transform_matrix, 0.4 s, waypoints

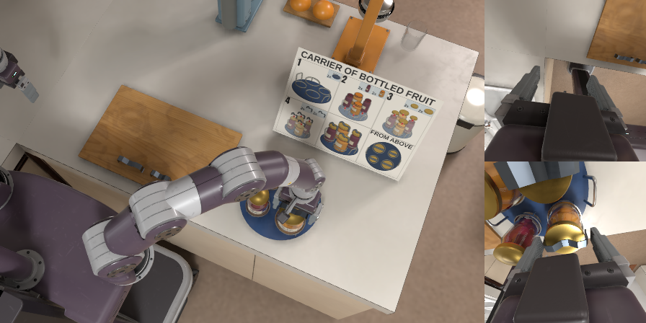R 374 -494 1026, -13 1 -99, -2 -100 -1, 94. L 333 303 1183, 0 0 -100, 0 -100 0, 94. Base. Camera -11 -515 2330, 33 15 -93, 41 -91 0
right matrix: 0.992 -0.016 -0.126 0.374 -0.015 -1.000 0.011 -0.494 -0.126 -0.009 -0.992 1.026; gripper: 0.094
left matrix: 1.000 0.000 -0.002 0.333 0.000 -1.000 0.000 0.303 -0.002 0.000 -1.000 1.183; gripper: 0.094
base: 0.000 0.000 0.000

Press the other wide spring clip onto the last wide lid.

right matrix: 0.992 -0.016 -0.125 0.374 -0.015 -1.000 0.010 -0.493 -0.126 -0.008 -0.992 1.054
